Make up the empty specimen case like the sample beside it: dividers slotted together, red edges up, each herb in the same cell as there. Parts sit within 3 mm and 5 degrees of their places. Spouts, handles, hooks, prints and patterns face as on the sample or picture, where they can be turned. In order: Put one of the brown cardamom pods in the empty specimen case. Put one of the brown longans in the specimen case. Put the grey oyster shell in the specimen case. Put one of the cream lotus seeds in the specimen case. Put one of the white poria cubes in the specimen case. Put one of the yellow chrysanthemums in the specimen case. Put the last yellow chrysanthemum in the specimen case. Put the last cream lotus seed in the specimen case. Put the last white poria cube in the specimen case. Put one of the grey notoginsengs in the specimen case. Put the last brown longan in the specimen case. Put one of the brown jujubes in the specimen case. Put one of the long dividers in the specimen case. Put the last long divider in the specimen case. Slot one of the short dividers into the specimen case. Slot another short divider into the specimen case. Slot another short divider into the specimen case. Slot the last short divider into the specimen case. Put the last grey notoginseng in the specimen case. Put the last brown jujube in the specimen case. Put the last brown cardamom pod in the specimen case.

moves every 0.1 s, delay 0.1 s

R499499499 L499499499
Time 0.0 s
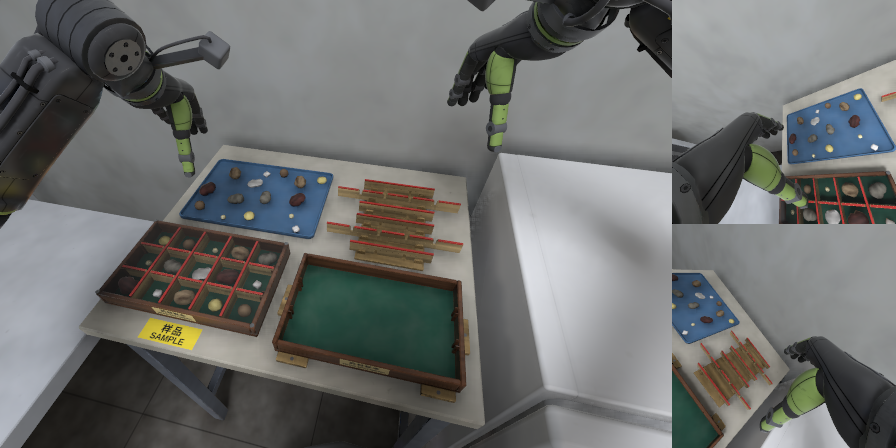C548 R546557352500600499485501599096t515488623i521606624m504606625r487607622l472604602e610546299 L444575362500600500515500401096t515512623i521394624m504394625r487393622l472396602e399565291 E491547

R499497499 L499497499
R500492499e500493500 L500492499e500493500
R500485498e500486500 L500485499e500486500
R499478498e500480500 L500479499e500481500
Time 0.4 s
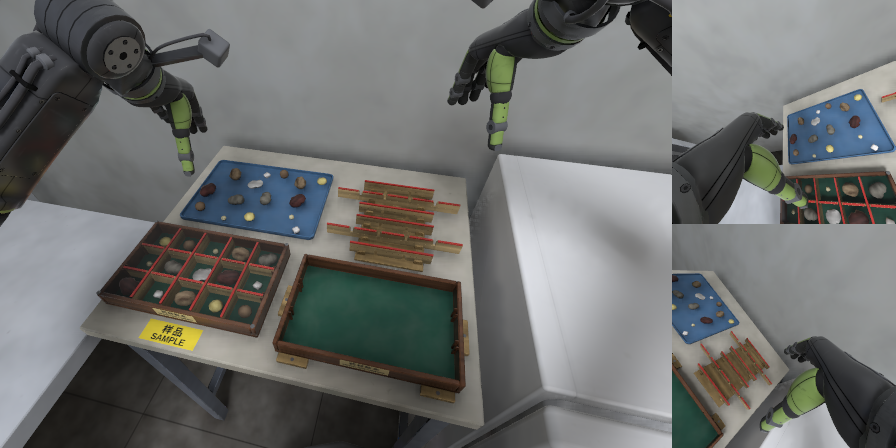C548 R546557352500600499485501599096t515488623i521606624m504606625r487607622l472604602e610547299 L444574362500600500515500401096t515512623i521394624m504394625r487393622l472396602e399565291 E491547

R499474499e498478502 L499475498e501478501
R499474499e498478502 L499474498e501477501
R499478499e499480501 L500477499e501479500
R500478499e500479500 L500478499e501479500
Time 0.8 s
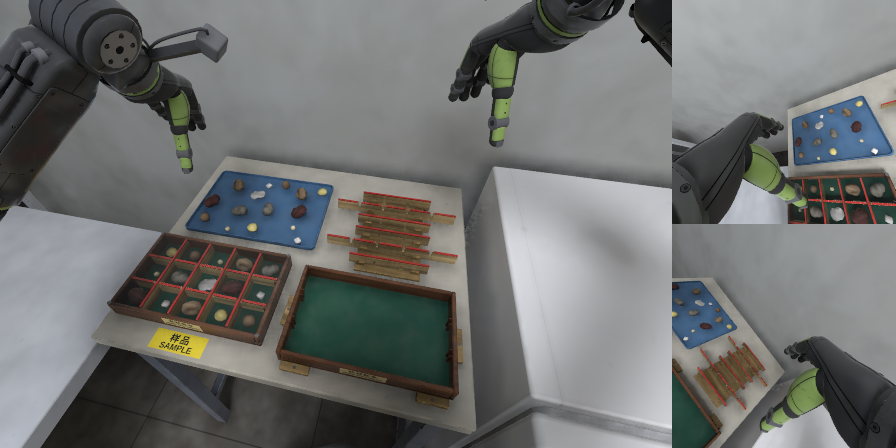C548 R546556352500600499485501599096t515488623i521606624m504606625r487607622l472604602e610547299 L444573362500600500515500401096t515512623i521394624m504394625r487393622l472396602e399565291 E491547

R500476499e500477500 L500476499e500478500
R499477498e500478500 L500477499e500478500
R499478498e500479500 L499478499e500479500
R499479499e500480500 L499480498e500481500
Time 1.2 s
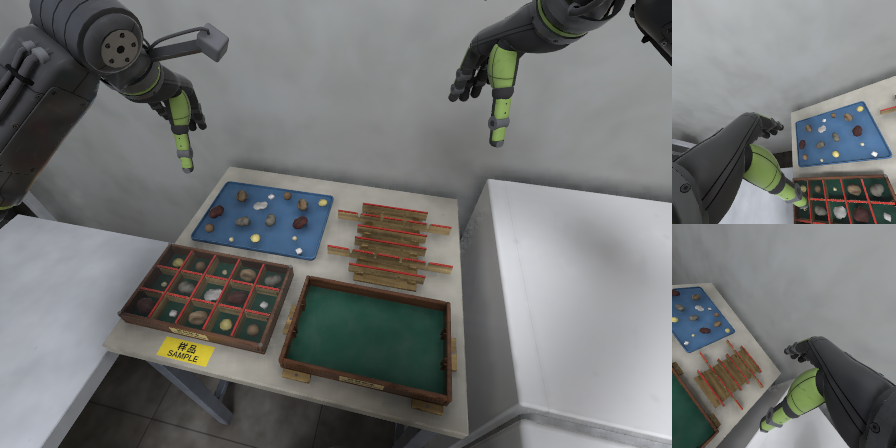C548 R546556352500600499485501599096t515488623i521606624m504606625r487607622l472604602e610547299 L444573362500600500515500401096t515512623i521394624m504394625r487393622l472396602e399565291 E491547

R500480499e499482501 L499481498e500482500
R500480498e499482501 L500480499e500481500
R499480498e500482501 L500480499e501481500
R499481499e500481500 L499481499e500481500
